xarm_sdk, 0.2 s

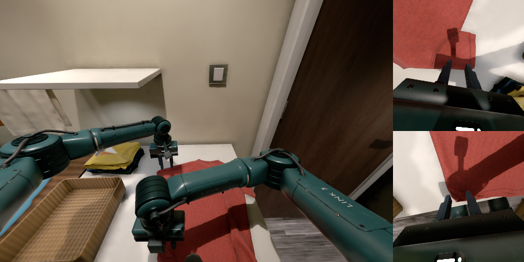R 267 80 61, -1 1 -100, -1 -100 -1, 34. L 549 124 61, 0 0 -100, -15 99 0, 32. Base. Head -1 31. Camera 119 -2 508, 85 -2 -52, -2 -100 0
right.set_servo_cartesian([266.9, 79.6, 61.4, -179.6, 0.8, -0.5])
right.set_gripper_position(266)
left.set_servo_cartesian([549.4, 124.4, 61.3, 179.8, 0.0, -171.2])
left.set_gripper_position(245)
base.move(0.0, 0.0, 0.0)
head.move(-1.2, 31.4)

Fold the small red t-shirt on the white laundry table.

right.set_servo_cartesian([274.3, 94.9, 59.4, -179.6, 0.7, 0.3])
right.set_gripper_position(234)
left.set_servo_cartesian([551.2, 149.8, 58.1, 179.8, 0.0, -169.3])
